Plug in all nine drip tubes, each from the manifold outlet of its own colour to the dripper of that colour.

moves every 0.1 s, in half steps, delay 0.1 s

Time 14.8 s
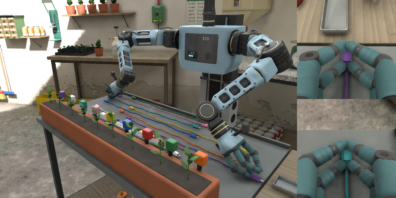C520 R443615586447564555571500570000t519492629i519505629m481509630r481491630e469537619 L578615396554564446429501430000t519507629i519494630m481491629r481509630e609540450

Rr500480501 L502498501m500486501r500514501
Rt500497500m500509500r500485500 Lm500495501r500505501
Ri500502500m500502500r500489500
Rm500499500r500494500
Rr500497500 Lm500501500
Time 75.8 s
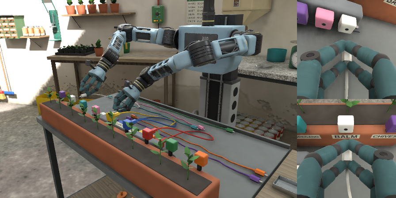C520 R425587518447567448430499572000t519498630i519507632m481509630r481493630e469528619 L463607509430562463434466567000t519502630i519494632m481493631r481509631e556541487

hold
L504498498
R504498501
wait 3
R496496492500500497500 L493496493
R488496486 L484496484499498502500
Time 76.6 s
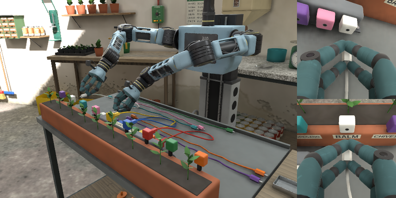C520 R425587518447567448430499572000t519498630i519507632m481509630r481493630e469528618 L463607509430562463434466567000t519502630i519494632m481493631r481509631e556541486

R482496480 L479496478
R482498480 L479498478
R485498480 L482498480
R485498482 L485498482
R484500481 L484500484
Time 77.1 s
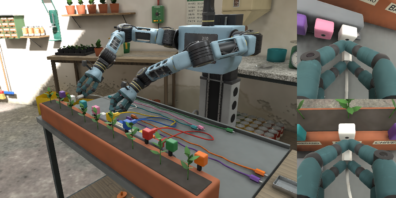C520 R421587514448568448430501572000t519498630i519507632m481509630r481493630e468527613 L458607504431561462434466567000t519502630i519494632m481493631r481509631e556542488

R484500481 L484500481
R485502480 L482502480
R482502477 L480502476
R480506476 L477504474
R478506475e500494476 L476506471
